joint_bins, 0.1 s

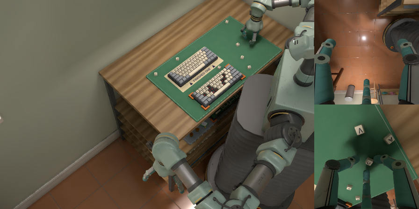R joints 79 105 -101 112 -119 82 -8, 235 -572 35, -1 0 -100, -99 14 1, 38, tips 0 -27 147, 23 14 147, -23 13 147. L joints 120 74 -105 107 -122 125 -100, 403 432 245, 0 0 -100, 0 -100 0, 142, tips 0 82 147, 71 -41 147, -71 -41 147. Torso joints 343. Base. Camera 257 825 1386, 21 -50 -84, -94 -34 -4

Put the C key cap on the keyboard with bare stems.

127 126 124 127 128 122 130 58 128 132 128 125 126 128 131 126 128 128 128 128 128 128 128 128 255 128 128 128 128 128 128 128 128 128 128 128 128 128
